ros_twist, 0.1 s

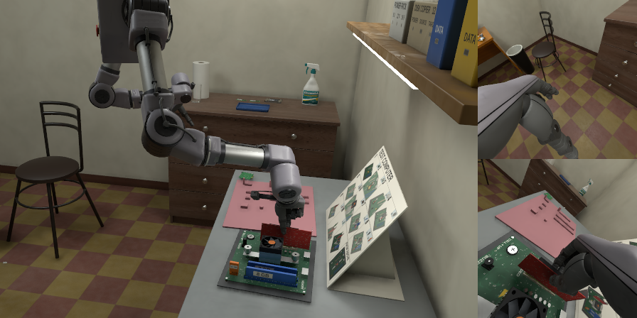R 383 -454 77, 7 -3 -100, 48 88 1, 6, tips 15 36 124, 21 57 125, 5 57 125, -11 40 60, -27 38 55. L 219 359 139, 39 3 -92, 69 -67 27, 96, tips 15 12 123, 26 -105 124, 5 -106 125, -16 -106 122, -40 -102 103. Base. Camera -68 -1407 713, 28 88 -38, 96 -29 4

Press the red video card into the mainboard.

right_twist: {linear: {x: -0.006, y: 0.000, z: 0.000}, angular: {x: 0.02, y: -0.11, z: 0.03}}
right_gripper: {position: 0.000}
right_thumb: {thumb_x: 0.000, thumb_y: 0.000, thumb_z: 0.000}
right_index: {index_x: 0.000, index_y: 0.000, index_z: 0.000}
right_middle: {middle_x: 0.000, middle_y: 0.000, middle_z: 0.000}
right_ring: {ring_x: 0.000, ring_y: 0.000, ring_z: 0.000}
right_little: {little_x: 0.000, little_y: 0.000, little_z: 0.000}
left_twist: {linear: {x: 0.000, y: 0.000, z: 0.000}, angular: {x: 0.00, y: 0.00, z: 0.00}}
left_gripper: {position: 0.096}
left_thumb: {thumb_x: 0.000, thumb_y: 0.000, thumb_z: 0.000}
left_index: {index_x: 0.000, index_y: 0.000, index_z: 0.000}
left_middle: {middle_x: 0.000, middle_y: 0.000, middle_z: 0.000}
left_ring: {ring_x: 0.000, ring_y: 0.000, ring_z: 0.000}
left_little: {little_x: 0.000, little_y: 0.000, little_z: 0.000}
cmd_vel: {linear: {x: 0.000, y: 0.000}, angular: {z: 0.00}}
